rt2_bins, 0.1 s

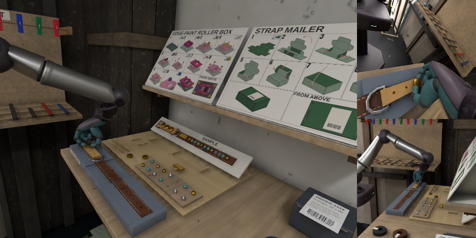R 485 130 34, 0 -1 -100, -64 77 0, 8, tips 17 30 106, 18 63 108, 7 43 68, -10 40 61, -21 40 55. Base. Camera 207 -605 402, 69 66 -30, 71 -70 8

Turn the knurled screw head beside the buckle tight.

0 128 128 128 128 129 87 255 128 128 128 128 128 128 128 128 128 128 128 128 128 128 128 128 128 128
